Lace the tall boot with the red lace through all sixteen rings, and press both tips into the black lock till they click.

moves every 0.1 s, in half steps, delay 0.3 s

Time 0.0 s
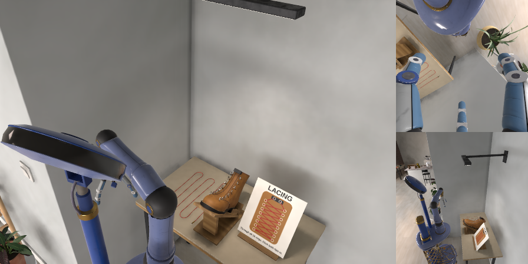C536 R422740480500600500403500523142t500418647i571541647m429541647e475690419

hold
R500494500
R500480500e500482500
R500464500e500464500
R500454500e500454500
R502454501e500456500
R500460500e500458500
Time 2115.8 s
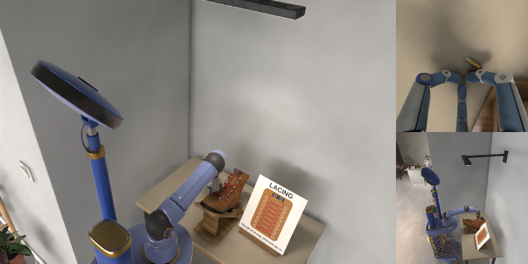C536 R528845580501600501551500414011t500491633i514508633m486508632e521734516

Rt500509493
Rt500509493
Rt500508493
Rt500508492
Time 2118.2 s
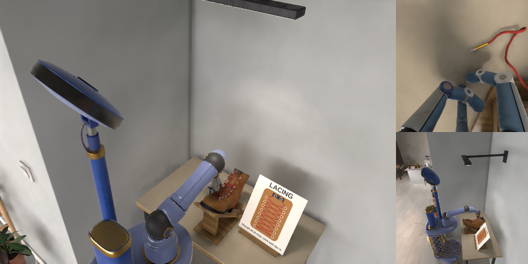C536 R528845580501600501551500414023t500527598i514508633m486508632e521734516

Rt500500502
Rt500501502
hold
Rt500500498
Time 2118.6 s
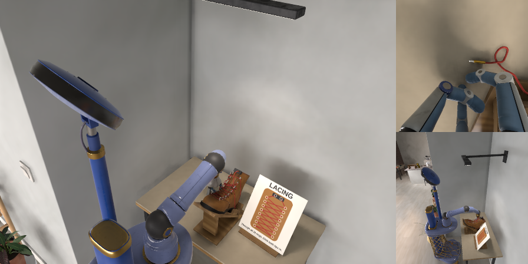C536 R528845580501600501551500414023t500527599i514508633m486508632e521734516

Rt500499499
Rt500499499
Rt500499499
Rt500500499
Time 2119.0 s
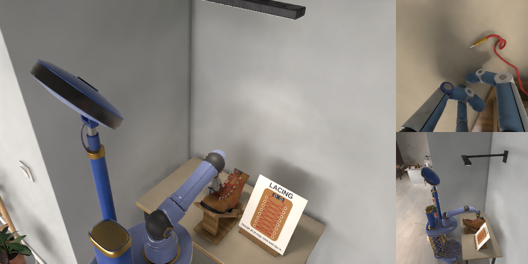C536 R528845580501600501551500414023t500527598i514508633m486508632e521734516

Rt500501500
Rt500501501
Rt500501502
Rt500500502
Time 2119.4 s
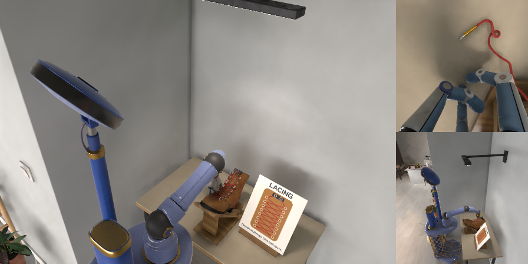C536 R528845580501600501551500414023t500527598i514508633m486508632e521734516

hold
Rt500499499
hold
hold
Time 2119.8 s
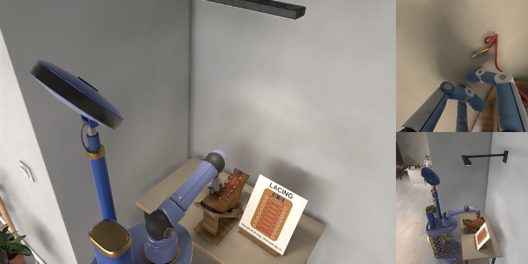C536 R528845580501600501551500414024t500527600i514508633m486508632e521734516

Rt500500499
hold
hold
Rt500500501
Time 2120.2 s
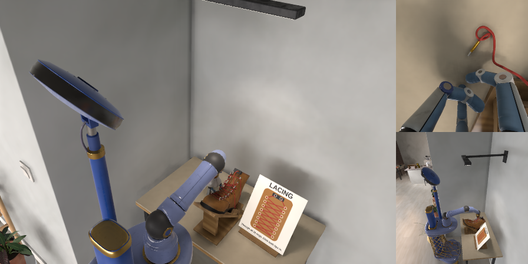C536 R528845580501600501551500414023t500527598i514508633m486508632e521734516

hold
Rt500501502
hold
Rt500500498
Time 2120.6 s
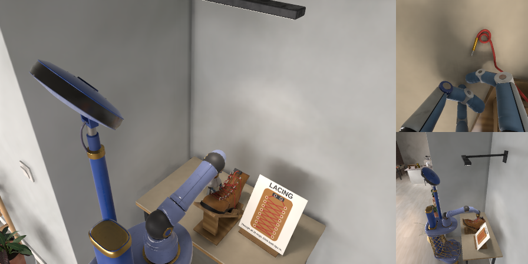C536 R528845580501600501551500414023t500527599i514508633m486508632e521734516

Rt500499499
hold
Rt500499499
Rt500500499
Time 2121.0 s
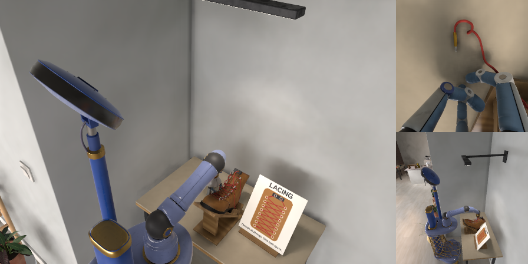C536 R528845580501600501551500414023t500527598i514508633m486508632e521734516

Rt500501500
hold
Rt500500502
Rt500500502
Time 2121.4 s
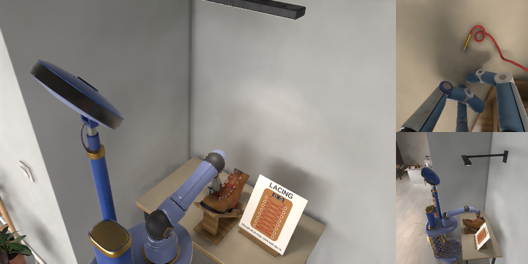C536 R528845580501600501551500414023t500527597i514508633m486508632e521734516

hold
Rt500500498
Rt500499498
hold
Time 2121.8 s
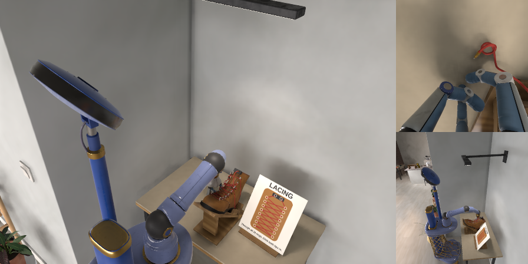C536 R528845580501600501551500414023t500527600i514508633m486508632e521734516

hold
hold
Rt500501500
Rt500501501
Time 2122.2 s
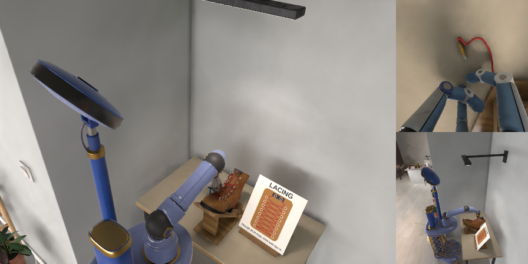C536 R528845580501600501551500414023t500526598i514508633m486508632e521734516

hold
Rt500501502
hold
Rt500499498
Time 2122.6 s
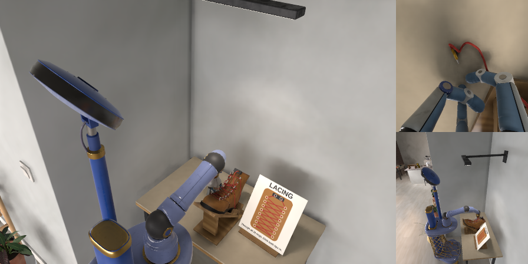C536 R528845580501600501551500414023t500527599i514508633m486508632e521734516

Rt500499499
Rt500499499
Rt500500499
Rt500500499
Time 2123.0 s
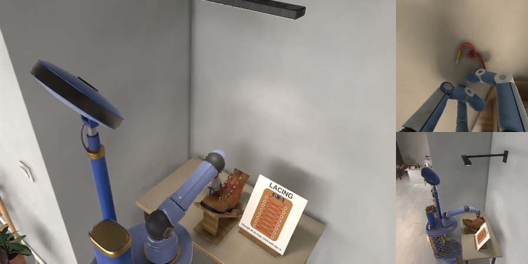C536 R528845580501600501551500414023t500527598i514508633m486508632e521734516

hold
Rt500500501
Rt500500502
Rt500501502
